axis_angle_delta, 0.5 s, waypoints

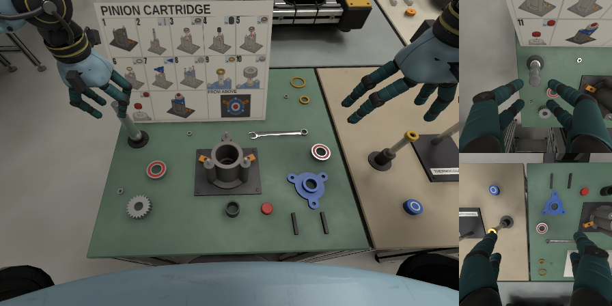R 372 -289 243, 0 0 -100, 0 100 0, 112, tips 19 -66 131, 19 66 131, -19 66 131, -19 -66 131. L 460 250 165, 0 0 -100, 0 -100 0, 36, tips 19 26 131, 19 -26 131, -19 -26 131, -19 26 131. Base. Camera 119 -2 542, 49 -1 -87, -3 -100 0

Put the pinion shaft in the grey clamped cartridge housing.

right position: 0.0 0.0 0.0; thumb: 0.0 0.0 0.0; index: 0.0 0.0 0.0; middle: 0.0 0.0 0.0; ring: 0.0 0.0 0.0
left position: 0.0 0.1 -2.8; rotation: -0.48 -0.82 -0.31 0.1; thumb: 0.0 -0.1 0.0; index: 0.0 0.0 0.0; middle: 0.0 0.0 0.0; ring: 0.0 0.0 0.0
